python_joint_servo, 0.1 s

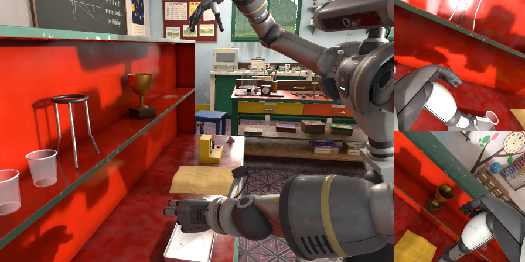R joints 127 41 -66 93 -99 105 -131, 584 -173 1343, 0 0 -100, 100 0 0, 81, tips 13 -10 103, 18 89 104, 3 90 105, -11 90 102, -24 88 86. L joints 34 82 -50 110 1 6 142, 553 282 948, 23 -86 -46, -97 -26 0, 60, tips 13 -3 104, 20 -75 105, 5 -76 105, -8 -34 55, -18 -33 49. Torso joints 230. Camera 438 846 1291, 17 -94 -28, -98 -17 0
right.servo_j([2.223, 0.712, -1.156, 1.626, -1.732, 1.838, -2.284])
right.gripper.move(0.081)
right.move_thumb(0.013, -0.010, 0.103)
right.move_index(0.018, 0.089, 0.104)
right.move_middle(0.003, 0.090, 0.105)
right.move_ring(-0.011, 0.090, 0.102)
right.move_little(-0.024, 0.088, 0.086)
left.servo_j([0.601, 1.438, -0.870, 1.927, 0.021, 0.103, 2.472])
left.gripper.move(0.060)
left.move_thumb(0.013, -0.003, 0.104)
left.move_index(0.020, -0.075, 0.105)
left.move_middle(0.005, -0.076, 0.105)
left.move_ring(-0.008, -0.034, 0.055)
left.move_little(-0.018, -0.033, 0.049)
torso.move(0.230)

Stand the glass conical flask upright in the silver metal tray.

finish()
